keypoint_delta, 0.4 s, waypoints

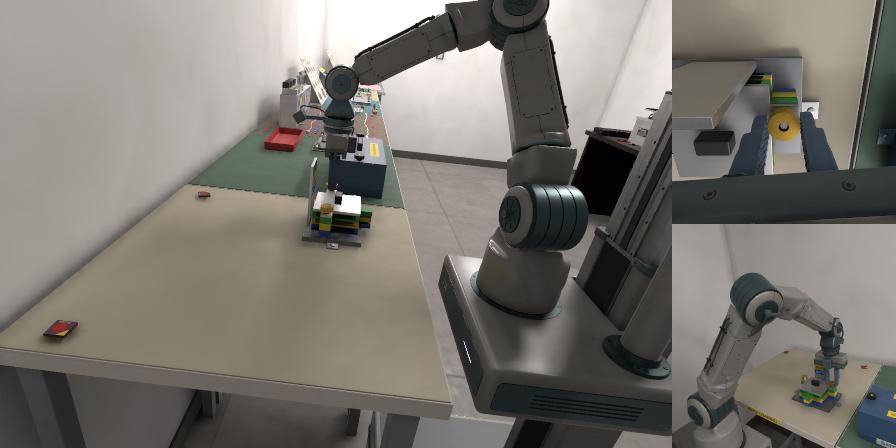R 20 307 874, 0 100 0, -1 0 100, 27. Camera 393, 4 43 90, 100 -10 0

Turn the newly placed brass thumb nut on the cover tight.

R500501500458500508542500492
